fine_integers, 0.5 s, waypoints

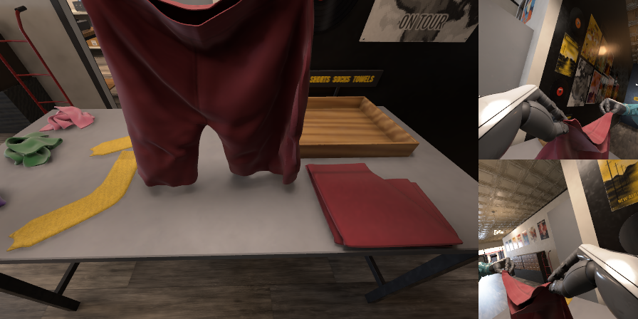R 562 -88 1318, -9 91 -40, 91 24 35, 0, tips 12 38 125, 22 49 125, 3 52 126. L 561 228 1319, -10 -91 -39, -90 25 -35, 0, tips 14 -36 124, 21 -48 125, 4 -48 126. Base. Head 0 43. Camera 189 0 1278, 73 0 -68, 0 -100 0
56191,-8758,131787,-11285,-18736,-11497,0,1185,3757,12510,2180,4860,12513,258,5152,12560,56084,22773,131882,11155,-18748,11480,0,1395,-3580,12431,2125,-4783,12485,367,-4836,12601,0,0,0,2,7489

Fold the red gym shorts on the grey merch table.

60705,-6986,131707,-11761,-19890,-13328,0,1874,7432,10714,1792,2636,11392,473,4024,11952,60578,26216,131846,11654,-19969,13309,0,1954,-6969,10835,1820,-2661,11407,527,-3597,11866,-5,19,0,2,7489
